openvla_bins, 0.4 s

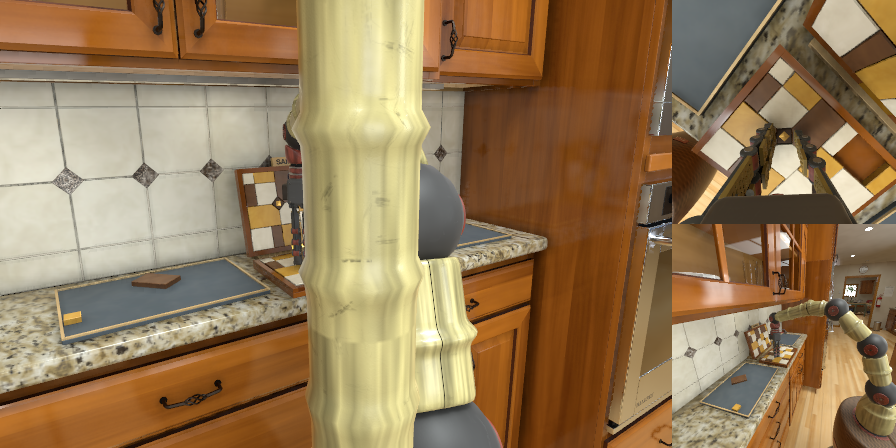R -69 69 1027, 2 97 23, 24 -23 94, 31. Base. Camera 351, -2 -97 -23

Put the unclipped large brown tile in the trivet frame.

116 122 123 128 128 128 67 128 128 128
